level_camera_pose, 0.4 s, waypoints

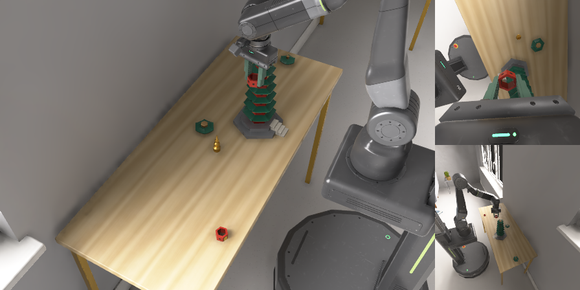R 108 875 1055, 0 100 -1, -75 0 66, 35. Base. Camera 1852, 0 74 67, 100 0 0
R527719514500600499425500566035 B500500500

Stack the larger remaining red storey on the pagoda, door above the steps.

R533706531500600500415500553027
